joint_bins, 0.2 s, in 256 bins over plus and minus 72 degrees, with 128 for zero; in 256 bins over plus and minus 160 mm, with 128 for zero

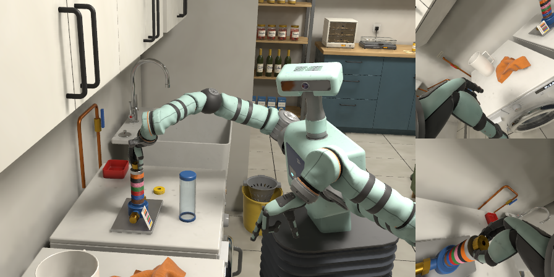R joints 119 33 -96 62 127 -125 155, 634 -123 199, 0 0 -100, 43 -90 0, 21, tips 13 23 104, 20 57 105, 5 56 105. L joints -42 85 87 121 131 -102 52, 337 450 267, 0 0 -100, -100 0 0, 61, tips 13 10 103, 13 -89 104, 5 -37 63. Torso joints 196. Base. Camera 642 1286 832, -16 -92 -36, -99 16 2

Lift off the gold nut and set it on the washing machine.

120 142 143 149 102 146 94 19 128 128 128 128 127 127 128 127 128 128 128 128 128 128 128 128 192 128 128 128 128 128 128 128 128 128 128 128 128 128
